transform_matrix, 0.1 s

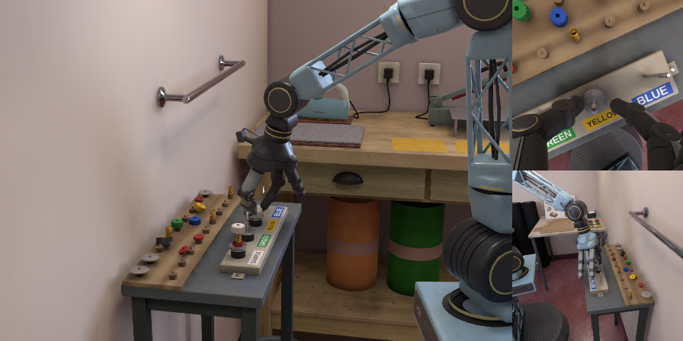R 516 -267 61, 23 -18 -96, -61 -79 0, 34, tips 0 -30 176, 30 124 158, 0 27 178, -30 124 157. Camera 495 1294 607, 2 -96 -28, -100 -2 0
matrix: 0.756 -0.614 0.229 0.516 -0.587 -0.790 -0.180 -0.267 0.291 0.001 -0.957 0.061; gripper: 0.034; thumb: 0.000 -0.030 0.176; index: 0.030 0.124 0.158; middle: 0.000 0.027 0.178; ring: -0.030 0.124 0.157

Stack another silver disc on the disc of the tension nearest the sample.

matrix: 0.760 -0.606 0.235 0.517 -0.579 -0.796 -0.177 -0.261 0.294 -0.001 -0.956 0.081; gripper: 0.035; index: 0.030 0.125 0.157; middle: 0.000 0.028 0.178; ring: -0.030 0.125 0.157
